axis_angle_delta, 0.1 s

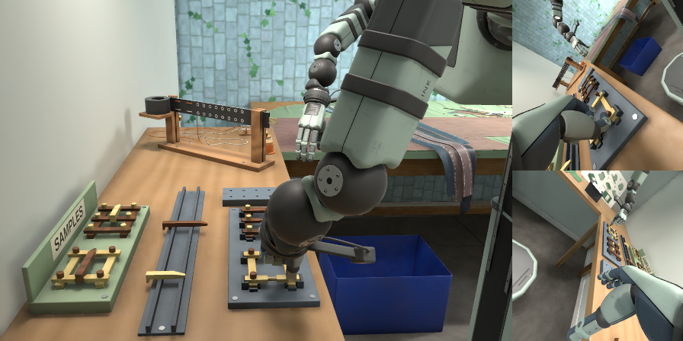R 329 -207 68, -1 0 -100, 36 93 -1, 81, tips 13 -10 103, 18 89 104, 3 90 105, -11 90 102. L 421 294 36, 12 -15 -98, -8 98 -16, 0, tips 28 -47 94, 18 -36 53, 4 -34 54, -8 -32 49. Base. Camera 440 859 399, 3 -94 -34, -100 -3 1

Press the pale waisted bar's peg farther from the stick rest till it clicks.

right position: -0.1 0.0 0.0
left position: 0.0 -1.1 0.2; rotation: 0.83 -0.52 -0.18 0.1; thumb: 0.1 -0.4 -0.4; index: 0.0 0.0 0.0; middle: 0.0 0.0 0.0; ring: 0.0 0.0 0.0
base: 0.0 0.0 0.0
